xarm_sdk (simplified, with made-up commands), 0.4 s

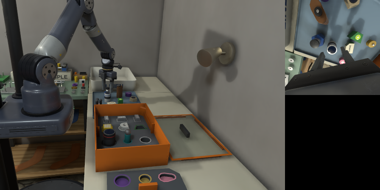R 357 364 87, 0 -1 -100, 65 -76 0, 55. Base. Camera 269 -869 533, 23 90 -36, 97 -22 7
arm.set_servo_cartesian([357.5, 364.4, 87.4, 179.8, 0.3, 40.2])
arm.set_gripper_position(424)
base.move(0.0, 0.0, 0.0)

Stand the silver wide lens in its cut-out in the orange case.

arm.set_servo_cartesian([358.4, 366.3, 85.8, 179.9, 0.2, 40.2])
